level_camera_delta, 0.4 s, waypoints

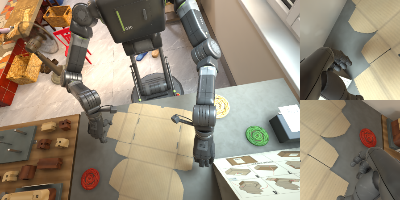R -338 721 226, 4 99 17, -23 17 -96, 47, tips 15 4 124, 15 89 124, 6 43 74, -10 40 66, -21 39 59. L 94 717 128, 20 97 13, 23 -18 96, 69, tips 15 -5 125, 21 -88 126, 4 -89 125, -12 -91 121, -27 -91 108. Base. Camera 802, -15 87 47, 98 17 0

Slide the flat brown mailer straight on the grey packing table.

R500500501500500500499t500500500i500500500m500500500r500500500l500500501 L498502492499501499502t500500499i500499500m500499500r500500500l500499500 B500500500
